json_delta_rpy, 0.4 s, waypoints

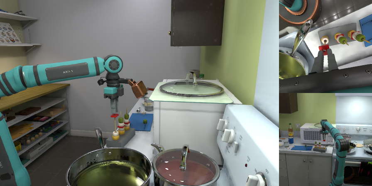R 476 135 187, 0 0 -100, 32 95 0, 12. Base. Camera 642 -783 491, -5 97 -23, 100 5 -2

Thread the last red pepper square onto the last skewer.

{"arm": {"position": {"x": -1.2, "y": -2.7, "z": -10.5}, "rotation": {"roll": 0.0, "pitch": -0.1, "yaw": 0.0}}, "base": {"forward": 0.1, "left": 0.2, "turn_left": 0.0}}
